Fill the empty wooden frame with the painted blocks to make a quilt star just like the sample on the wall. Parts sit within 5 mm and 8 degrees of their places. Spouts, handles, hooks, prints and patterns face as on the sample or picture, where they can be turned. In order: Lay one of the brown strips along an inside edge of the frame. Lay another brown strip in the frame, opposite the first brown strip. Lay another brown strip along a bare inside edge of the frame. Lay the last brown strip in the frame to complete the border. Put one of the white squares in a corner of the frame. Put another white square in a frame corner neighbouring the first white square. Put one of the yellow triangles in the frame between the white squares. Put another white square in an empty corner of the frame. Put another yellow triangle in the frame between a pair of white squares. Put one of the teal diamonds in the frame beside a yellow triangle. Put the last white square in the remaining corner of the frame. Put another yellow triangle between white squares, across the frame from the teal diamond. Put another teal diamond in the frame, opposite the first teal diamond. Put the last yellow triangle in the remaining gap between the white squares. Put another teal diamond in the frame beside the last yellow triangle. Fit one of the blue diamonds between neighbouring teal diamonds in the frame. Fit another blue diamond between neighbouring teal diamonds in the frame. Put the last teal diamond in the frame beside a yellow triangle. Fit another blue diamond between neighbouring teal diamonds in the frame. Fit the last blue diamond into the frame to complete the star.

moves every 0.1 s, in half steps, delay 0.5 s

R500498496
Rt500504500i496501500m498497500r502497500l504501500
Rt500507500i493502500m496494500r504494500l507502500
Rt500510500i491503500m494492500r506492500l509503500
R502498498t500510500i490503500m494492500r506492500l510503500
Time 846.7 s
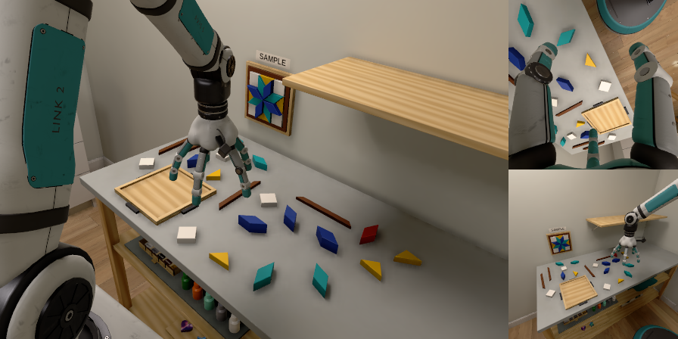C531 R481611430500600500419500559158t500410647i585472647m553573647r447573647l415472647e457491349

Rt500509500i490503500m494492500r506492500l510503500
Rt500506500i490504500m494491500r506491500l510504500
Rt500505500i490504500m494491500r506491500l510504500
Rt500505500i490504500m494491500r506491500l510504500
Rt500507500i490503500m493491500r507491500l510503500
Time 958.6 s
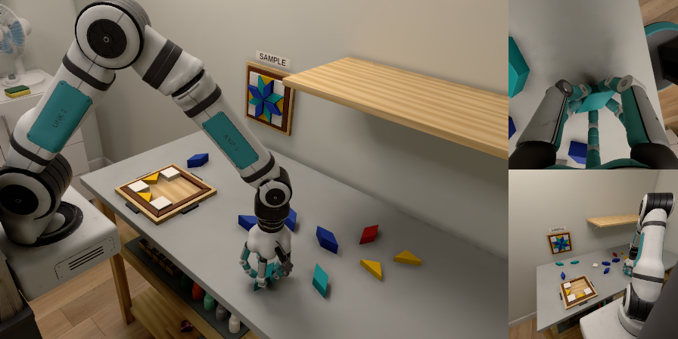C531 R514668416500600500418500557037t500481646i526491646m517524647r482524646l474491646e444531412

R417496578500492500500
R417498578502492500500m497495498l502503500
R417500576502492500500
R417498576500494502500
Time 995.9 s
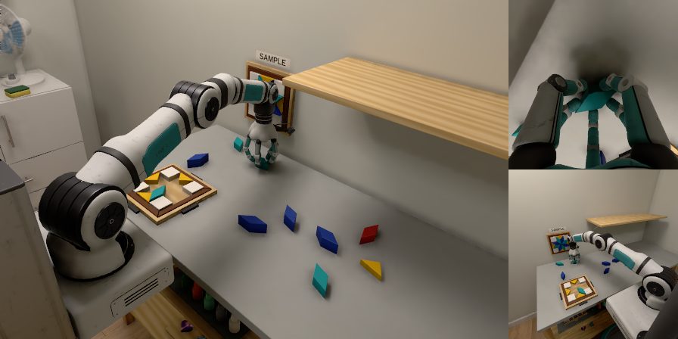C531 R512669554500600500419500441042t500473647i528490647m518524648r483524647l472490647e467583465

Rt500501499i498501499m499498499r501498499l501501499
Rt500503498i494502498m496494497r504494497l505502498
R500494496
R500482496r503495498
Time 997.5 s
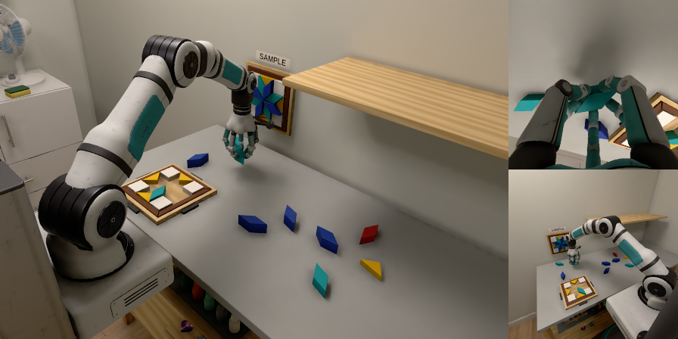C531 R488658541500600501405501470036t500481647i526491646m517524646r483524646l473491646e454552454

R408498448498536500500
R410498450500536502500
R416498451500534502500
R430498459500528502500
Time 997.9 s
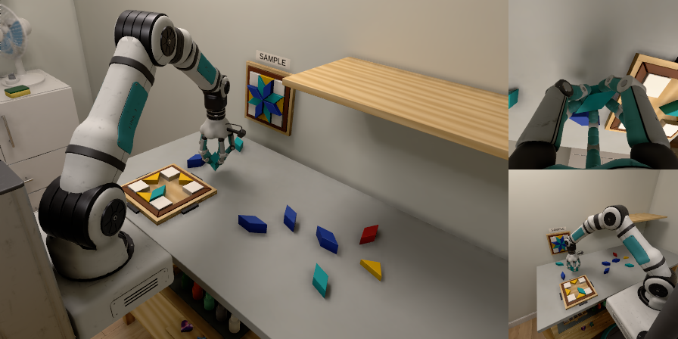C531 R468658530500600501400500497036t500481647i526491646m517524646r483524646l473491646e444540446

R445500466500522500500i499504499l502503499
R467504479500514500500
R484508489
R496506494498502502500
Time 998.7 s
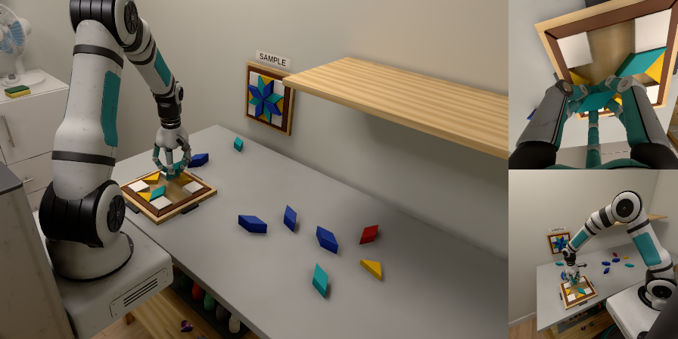C531 R440659515500600500406500534036t500481646i527491646m517524647r483524646l473491646e432531437

hold
hold
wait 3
R500502496
R498508496
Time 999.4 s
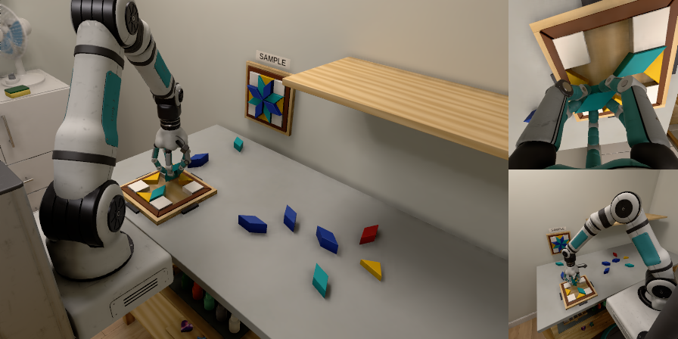C531 R440659515500600500406500535036t500481646i527491646m517524647r483524646l473491646e433531437

R498516496
R500522498
R502522500502498500500
R502518500
R502512500
R502506502500498500500
hold
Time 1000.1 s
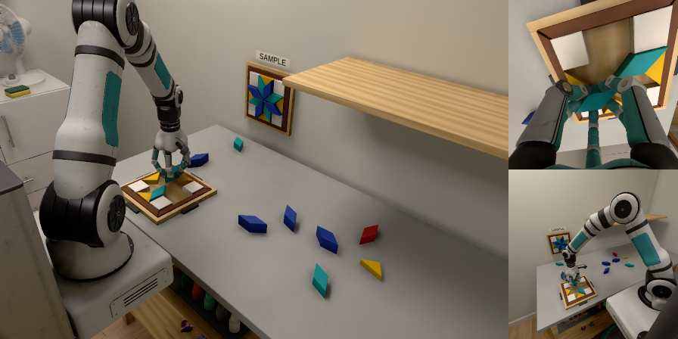C531 R440662515500600500406500535036t500481646i527491646m517524647r483524646l473491646e433532439

hold
hold
Rt500501499i499501499m499497499r501498499l501502499
Rt500501500i499500500m500499500r500499500l501500500
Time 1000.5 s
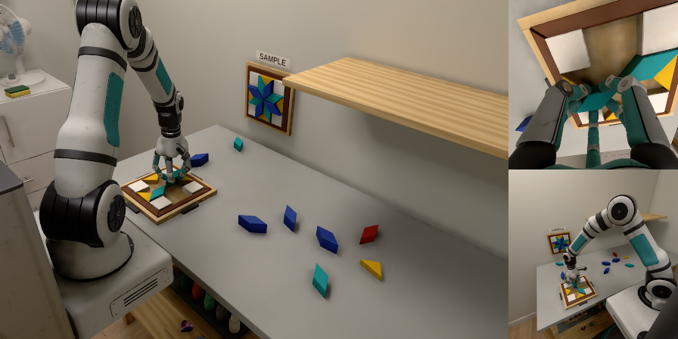C531 R440666515500600500406500534036t500481646i527491646m517524647r483524646l473491646e433534441

Rt500499500i501500500m500501500r500501500l499500500
Rt500499500m500501500r499501500
Rt500498500i502500500m501501500l498500500
Ri502500500r499501500
Rt500497500i503499500m502502500r498502500l497499500
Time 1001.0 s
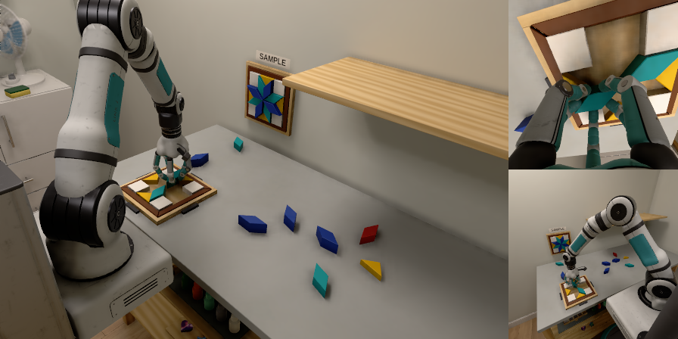C531 R440666515500600500406500533037t500480646i527491646m517524647r483524646l473491646e433534441

Rt500496500
Rt500493500m501500500r499500500
Ri500500501m500499500r501499500l499500501
R502490496i499501501m499498500r501498500l500501501
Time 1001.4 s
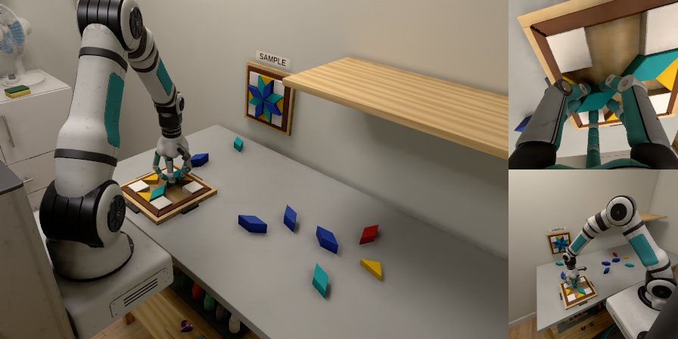C531 R440666515500600500406500533040t500479647i528491646m518526647r482526647l472490646e433534441

R504476494i498501500m498498500r502498500l501501501
R521470483500502500500t500497500i499500500m500499500r500499500l500501500
R553476464500506500500l501500500
R580486451500508500500i501500500
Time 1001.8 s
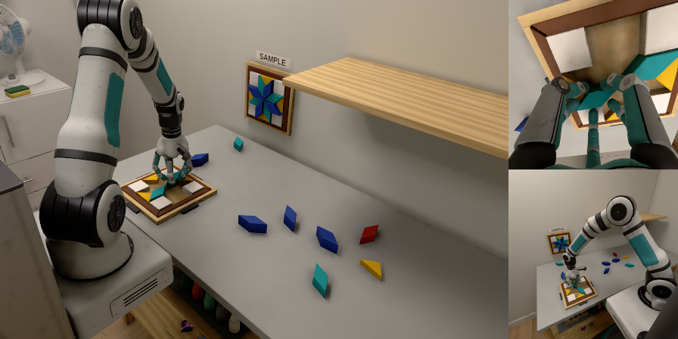C531 R440666516500600500406500533046t500473647i530490646m519527647r480527647l470490646e433534441

R590494442500508500500
R592496442500508500500
R592498442500508498500
R592498440500508498500
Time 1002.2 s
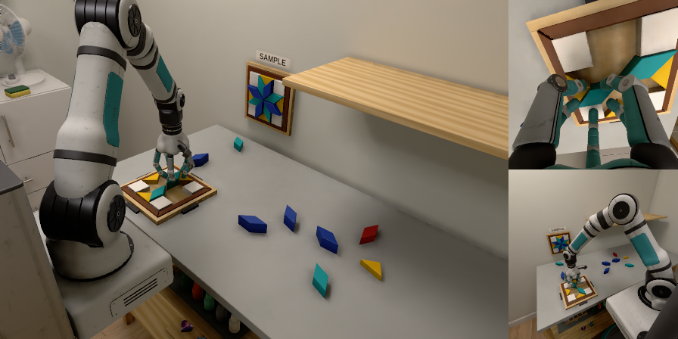C531 R444662513500600500406500534046t500470647i529491647m518525647r482525647l470491647e435531437

R592498440500508498500
R592498442500510498500
R592500442498510500500
R592498442498508500500
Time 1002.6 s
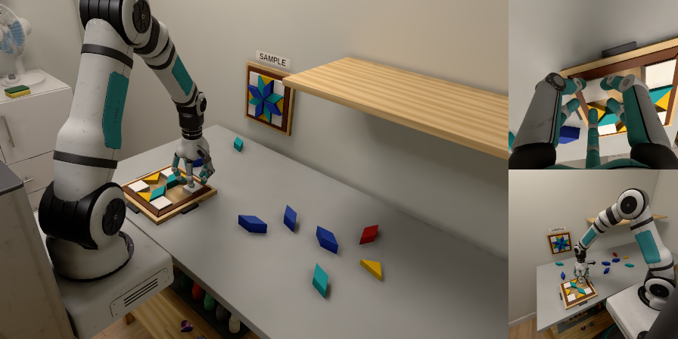C531 R463661502499600500408499540047t500468647i530491647m519525647r481525647l470490647e442528430

R592498440500508498500
R592498440500508498500
R592498440500508498500
R592498442500508500500
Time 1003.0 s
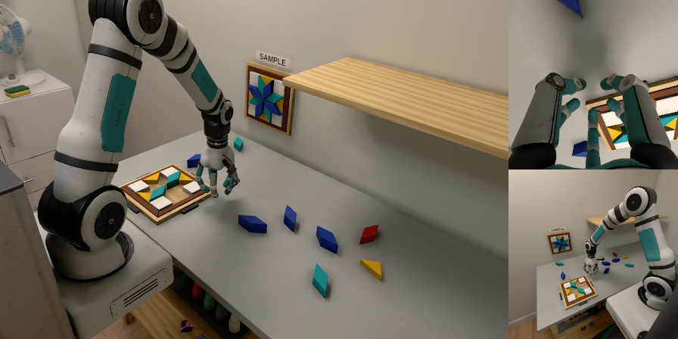C531 R483661489500600501411500546047t500468647i530491647m519525647r481525647l470490647e449527425

R592498442500508500500
R592498442500508498500
R592498440498508498500
R592498442498510498500
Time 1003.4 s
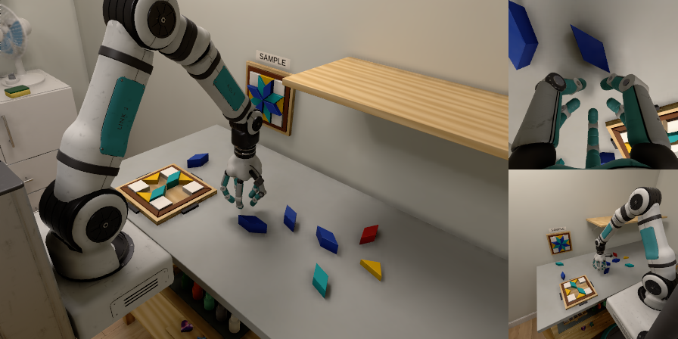C531 R502661477500600500414500551047t500468647i530491647m519525647r481525647l470490647e456527421

R592498442500510498500
R590498442500508500500
R590498442500508500500
R592500442500508498500
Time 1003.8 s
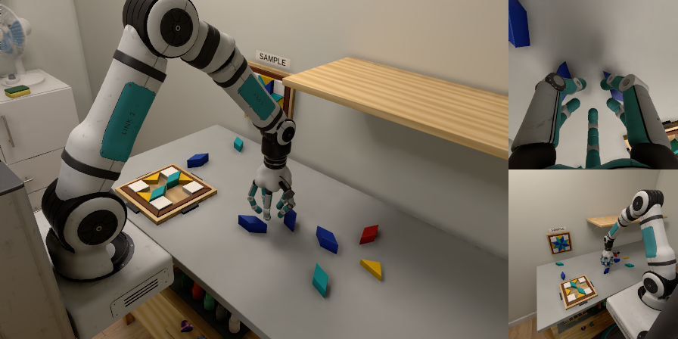C531 R522661465500600501417499556047t500468647i530491647m519525647r481525647l470490647e465530417

R592500442500508498500
R590498442500508498500
R590498442500508498500
R588498442500508498500
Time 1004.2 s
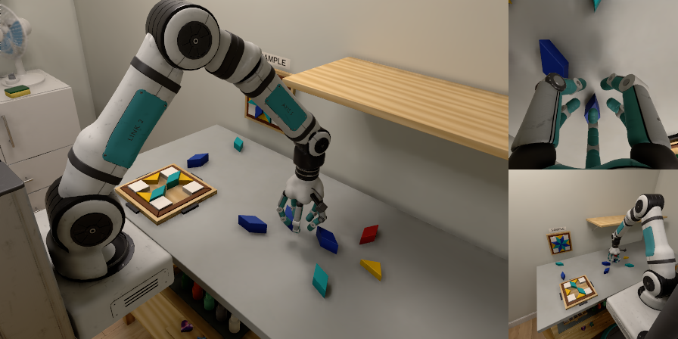C531 R542661453499600500421499561047t500468647i530491647m519525647r481525647l470490647e475534414

R586500444500508500500
R576504451498508500500
R562510461498506498500
R541514474500504498500
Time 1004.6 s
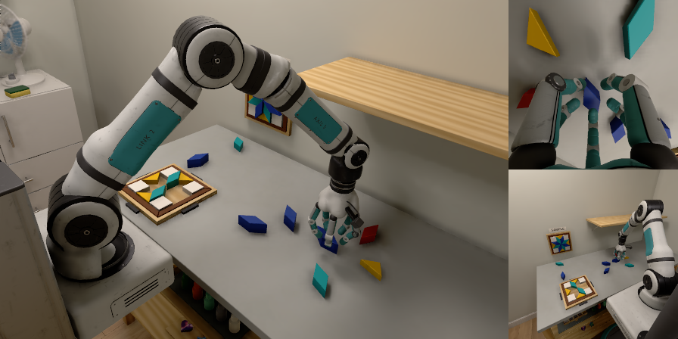C531 R562661441500600501425499566047t500468647i530491647m519525647r481525647l470490647e485541409

R517516487
R502514496
hold
hold
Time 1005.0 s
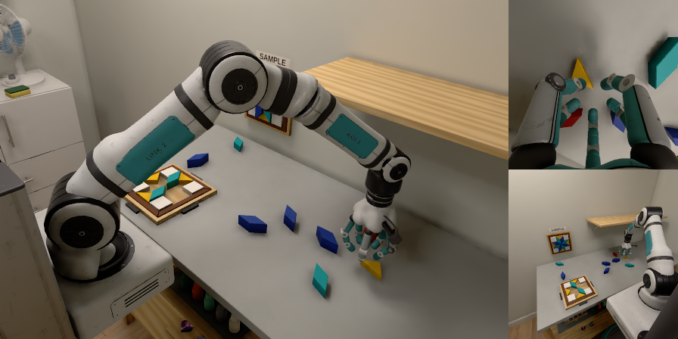C531 R579662429499600500429500570047t500468647i530491647m519525647r481525647l470490647e495550406

hold
R498498500
hold
R496498500
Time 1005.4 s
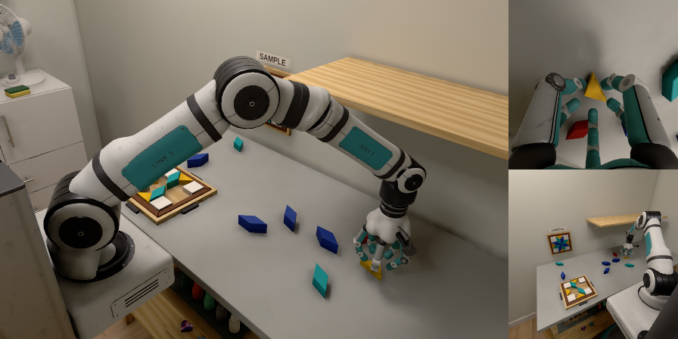C531 R583665427500600500430500571047t500468647i530491647m519525647r481525647l470490647e497552405

R496498502
hold
hold
hold
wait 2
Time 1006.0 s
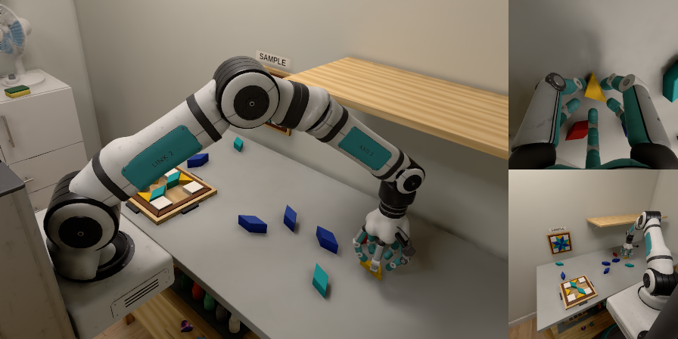C531 R583665427500600500430500571047t500468647i530491647m519525647r481525647l470490647e497552406

hold
R500504496
R500512494
R500520494
R500522498
R500518498
R498512500
R498506500
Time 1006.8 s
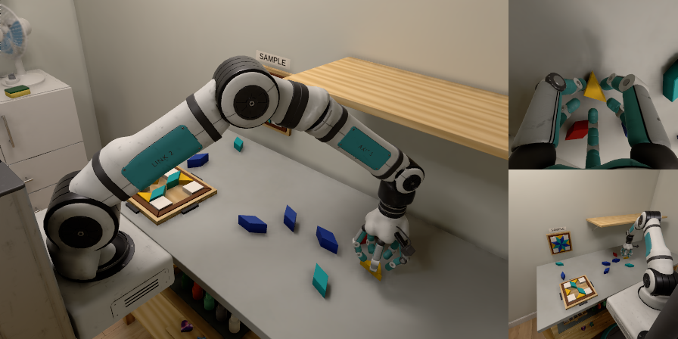C531 R583666427500600500430500571047t500468647i530491647m519525647r481525647l470490647e498553406

hold
hold
Rt500502500i498500500m498498500r502499500l502501500
Rt500505500i495501500m496495500r503496500l505502500
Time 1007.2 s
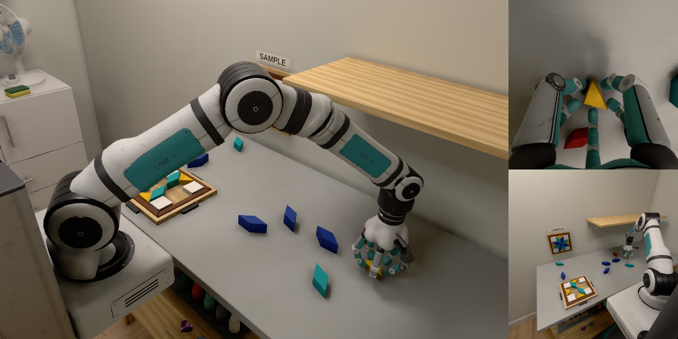C531 R584670427500600500430500571047t500468647i530491647m519525647r481525647l470490647e499555406

Rt500505500r503496500
Rt500505500i495502500m496495500r503496500l505502500
Rt500505500i495502500m496495500r503496500l505502500
Rt500505500i495502500m499499500r503495500l503501500
Rt500505500i494502500m499500499r500500499l500500499
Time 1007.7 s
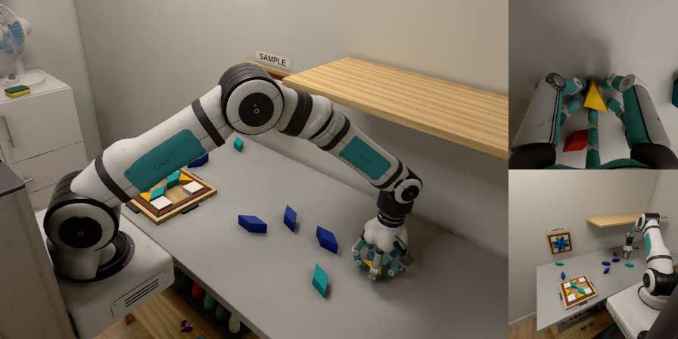C531 R584671427500600500430500571045t500469647i529491647m518525647r482525647l471491647e499555406

Rt500500499i494502500
Rt500503498i496501498m495495497r504495497l505502498
Rt500504498i495501497m494492497r506492497l508503498
R498496498i496500497m495493498l507503498
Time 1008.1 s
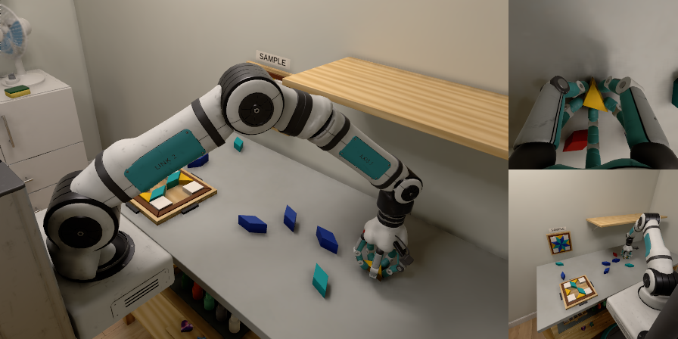C531 R584671427500600500430500571035t500476647i524492647m515520648r484521647l475492647e499555406

R496482498m495495498r505494498
R492464502500498500500m495497498l504504498
R474448511500492500500m494497498
R453442522500482500500
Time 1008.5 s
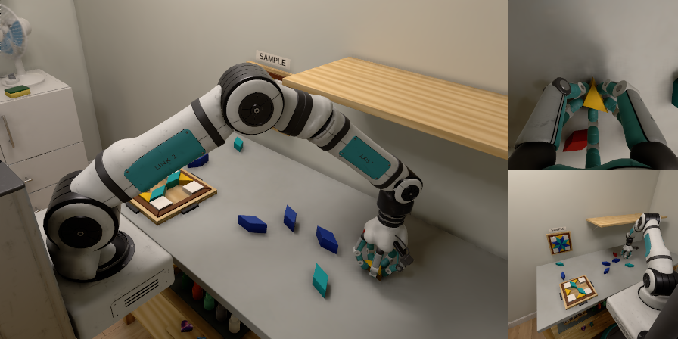C531 R584671427500600500430500571033t500477646i521494647m515520647r484521647l476492647e499555406

R429458535500472500500
R410480544500466500500
R402496546500464500500i495499498m493497497r506495497l503504499
R402498546500462500500
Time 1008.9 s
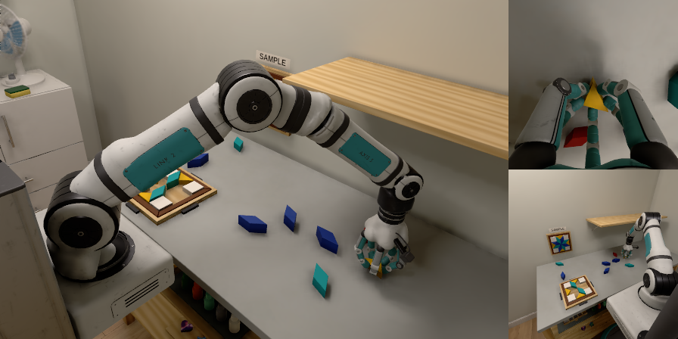C531 R582667427500600500429500570032t500478646i521494647m516518647r484520648l478492646e496551406

R402498546500462500500
R402498546500464502500
R402498546500464502500
R402498546500462500500
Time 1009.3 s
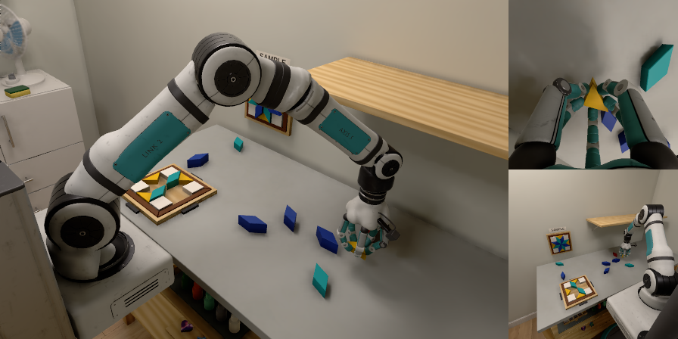C531 R567660435500600500416500553032t500478646i521494647m515518648r484520648l478492647e484540408

R402498546500462500500
R404498546500464502500
R404498546500464502500
R404500546500462502500t500503499i495498498r507495497l503505498
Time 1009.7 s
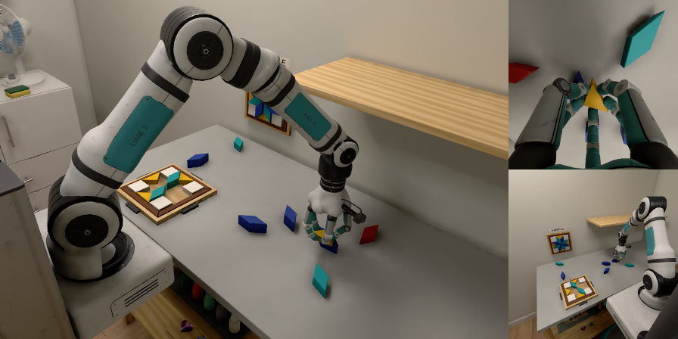C531 R546660445500600500404500528032t500478647i521494647m515518647r484520648l478492647e473532411

R404500546502462502500
R404498546502464502500
R402498544500464500500
R404498544500462500500
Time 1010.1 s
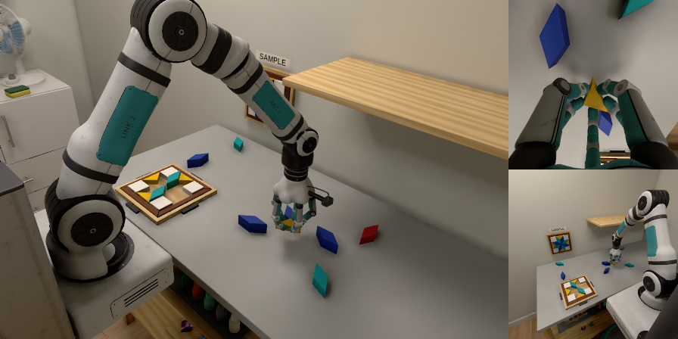C531 R525660455501600499400501501032t500478646i521494647m515518647r484520648l478492647e462527413

R404498546500462502500
R404498546502464502500
R404500544502464502500
R404498544500462502500
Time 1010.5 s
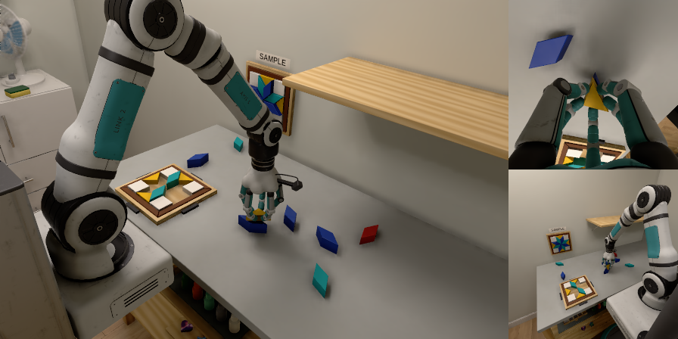C531 R504660466501600500404500474032t500478647i521494647m515518647r485521648l478493647e453524415

R404498546500462502500
R406498546502464502500
R410498542502466502500
R415500538500468502500
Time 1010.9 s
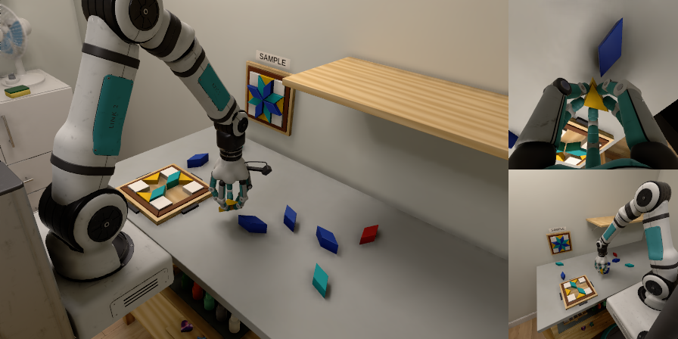C531 R483660476501600500415501448032t500478647i521494647m515518647r485521648l478493647e445523418

R431504531500474502500
R449510524500480502500
R471514513502488502500
R488516504
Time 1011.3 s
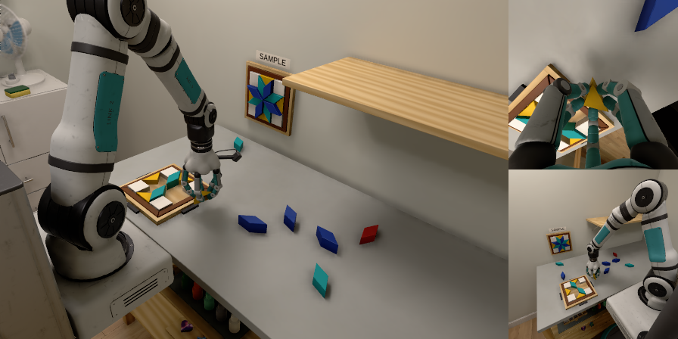C531 R463660486501600500432500427032t500478647i521494647m515518647r485521648l478493647e438523421

R498510498
R500502498500500500500
hold
hold
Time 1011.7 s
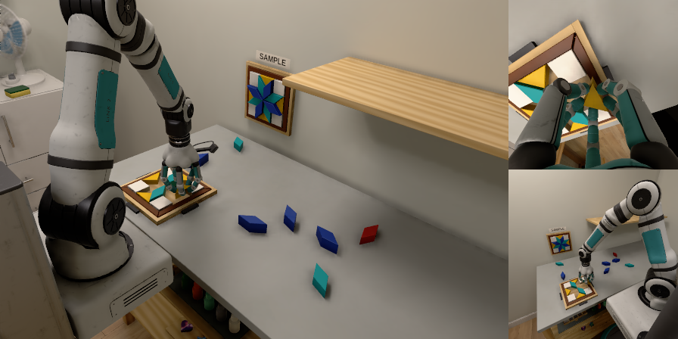C531 R449662493500600499447500415032t500478647i521494647m515518647r485521648l478493647e435524425

hold
hold
R502498498
R504498496
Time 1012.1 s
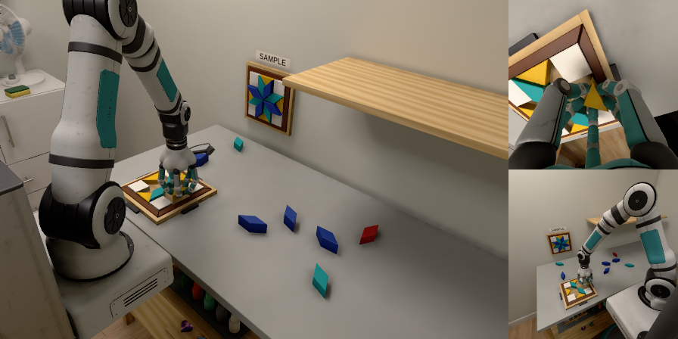C531 R449664493500600500447500415032t500478647i521494647m515518647r485521648l478493647e435525427

hold
hold
hold
hold
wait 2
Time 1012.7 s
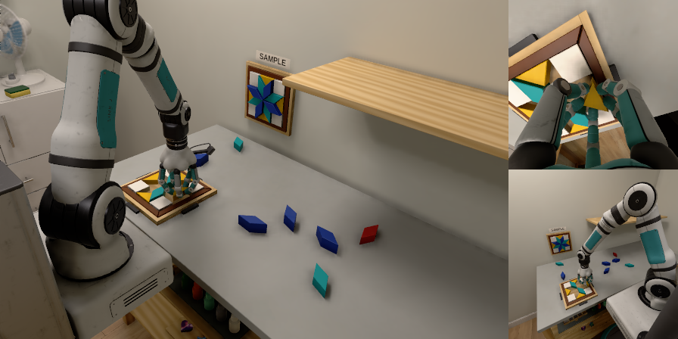C531 R449664493500600500447500415032t500478647i521494647m515518647r485521648l478493647e435525426

R498502500
R496506500
R498508500500502500500
R500506498i496498498r506494496l503504498
R500510498
R500514496
R502510496
R504504496
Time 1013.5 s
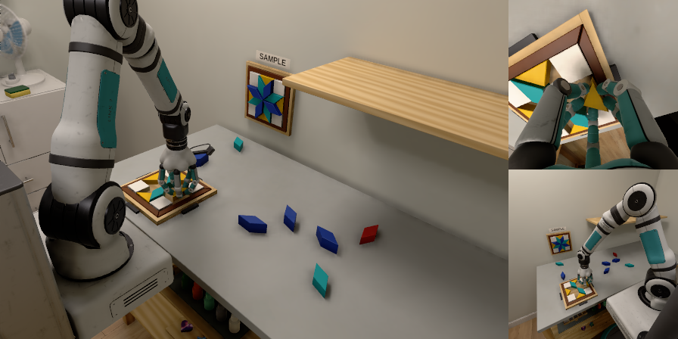C531 R448665493500600500447500415032t500478647i521494647m515518647r485521648l478493647e435526428

hold
hold
R500498496
hold
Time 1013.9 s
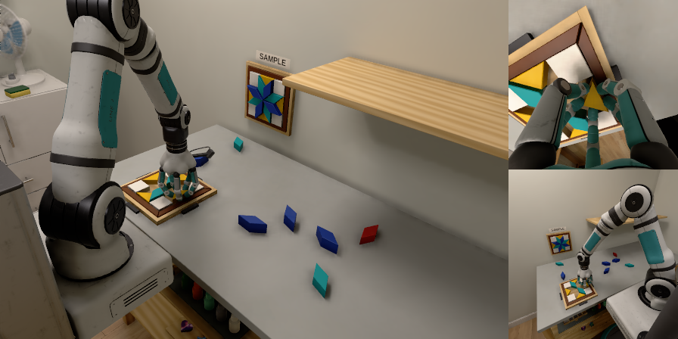C531 R448668493500600500447500416032t500478647i521493646m516518647r485520647l478493647e436527429

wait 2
Rt500502499i498500499m496499498r503497498l501502499
Rt500501500i500501500m500499500r500499500l501500500
Rt500499500i501500500m500501500r500501500l499500500
Ri501499500m500501500r500501500l499500500
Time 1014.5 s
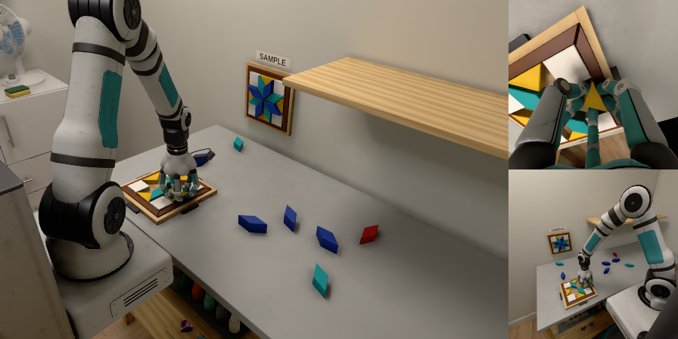C531 R449668493500600500446500416032t500478647i521493646m516518647r485521647l478492647e436527430

Rt500498500i501499500m500501500r500501500l498500500
Rt500498500i501499500m500501500r499501500
Rt500496500i503499500m502503500r498503500l497499500
Rt500497500m502504500r498503499
Ri502499500m502503500r499501500
Rm500501500r501499500l499500500
R502490498
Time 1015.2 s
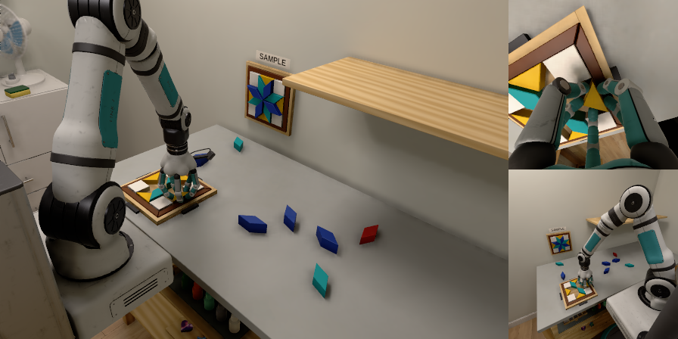C531 R449668493500600500446500416036t500476647i522493646m517519647r483522648l477492647e436527429

R504474496
R521464481502510500500t500497500i503499500m501503500r499502500l497499500
R548466458502524500500t500493500i507498500m503505500r497505500l494498500
R572478439500532500500t500493500i508497500m503506499r496505499l493498500
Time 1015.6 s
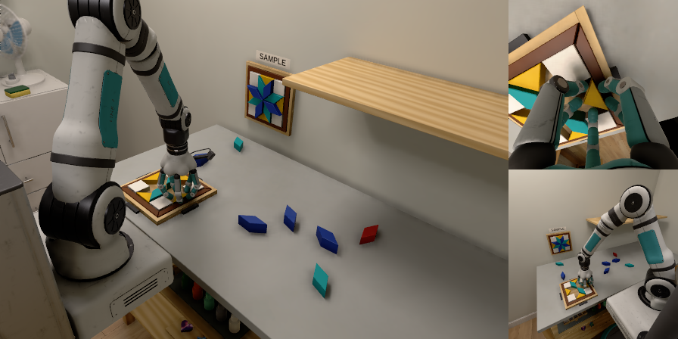C531 R449668493500600500446500416042t500473647i525492646m519522647r482524647l474491647e436527430

R583490432500536500500i506498500
R585496430500538500500
R585498428498540500500m500501500r500501500
R585500428498540498500
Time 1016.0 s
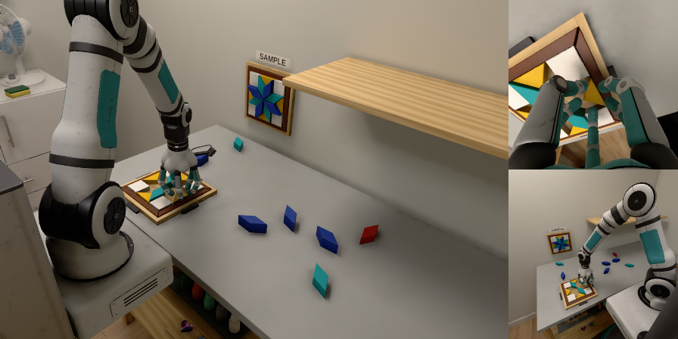C531 R452663491500600500442500418043t500471647i526492646m518523647r482524647l473491647e437523423

R587500428500538498500
R587498428500538498500
R587498428500540498500
R585498428498540498500
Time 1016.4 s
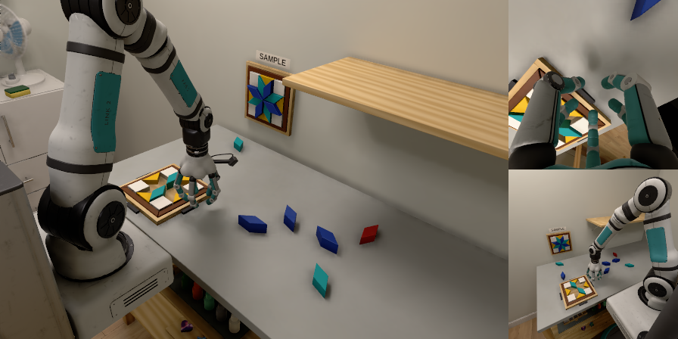C531 R469661476499600501422500437054t500465647i533489646m521528646r479528646l467489647e442521415

R585500430498538498500
R587500430500538498500
R587500428500538500500
R587498428498538500500
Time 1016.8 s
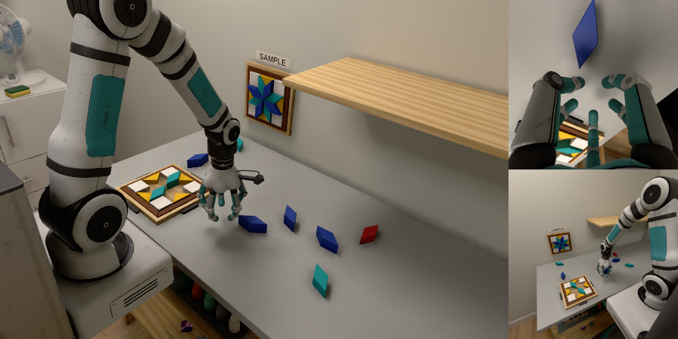C531 R488661462500600501407500462054t500465647i533489646m521528646r480529647l467489647e447521410

R587498430498538498500
R587498430498540498500
R587498430500540498500
R583500430500538498500
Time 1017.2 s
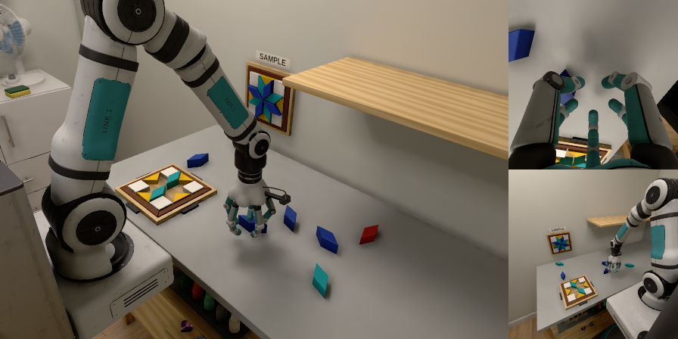C531 R506661447500600501400500490054t500465647i533489646m521528646r480528647l467489647e454522406

R581500433498536498500
R572500441498532500500
R558500452500528500500
R541504466500520498500
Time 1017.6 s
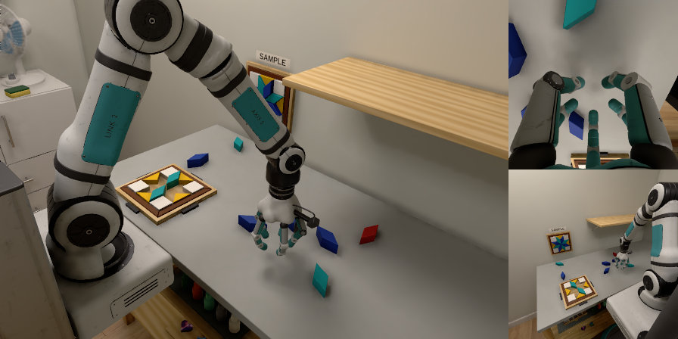C531 R525661432500600500402499519054t500465647i533489646m521528646r480528647l467489647e462524403

R521510481
R508510492498502498500
hold
R498500498500502500500
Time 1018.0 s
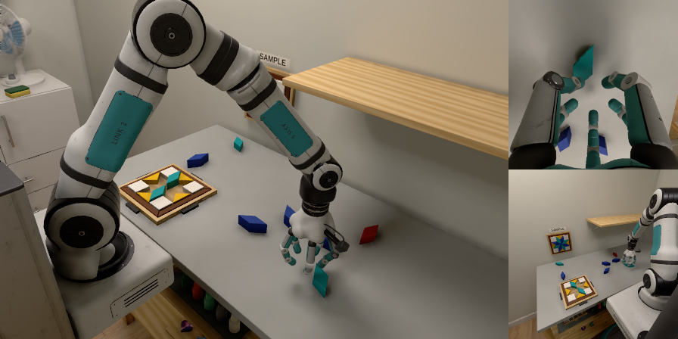C531 R541661419499600500410499544054t500465647i533489646m521528646r480528647l467489647e471528399

hold
hold
R498498500
hold
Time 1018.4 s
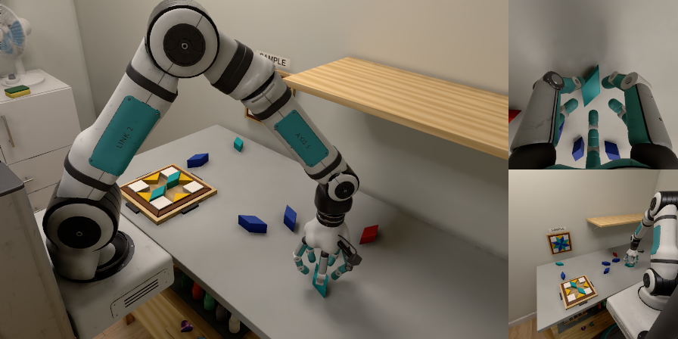C531 R546663415500600500413500549054t500465647i533489646m521528646r480528647l467489647e474530399

R496498500
R496498500
hold
hold
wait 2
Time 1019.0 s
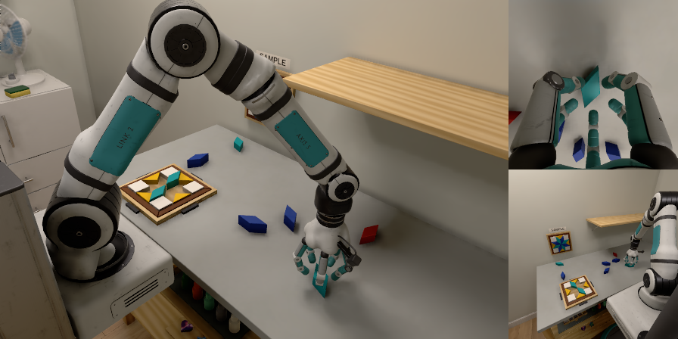C531 R545663415500600500413500550054t500465647i533489646m521528646r480528647l467489647e474530399

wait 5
R500512498
R500524498500498500500
R500528498
R498522498
R498512498
hold
